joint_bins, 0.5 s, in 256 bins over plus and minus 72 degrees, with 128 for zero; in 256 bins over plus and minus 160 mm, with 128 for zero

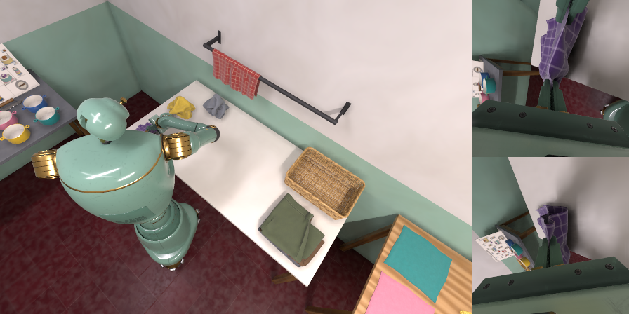R joints 46 36 -70 102 55 -49 -56, 493 -55 85, 43 56 -71, -57 -45 -69, 3. L joints 44 9 -84 102 50 -139 74, 420 36 82, 63 29 -72, -58 -44 -69, 3. Torso joints 368. Base. Camera -508 -319 1288, 49 -16 -86, -21 -98 6

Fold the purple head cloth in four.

120 134 127 131 121 134 127 2 124 122 120 121 123 133 134 3 128 128 128 128
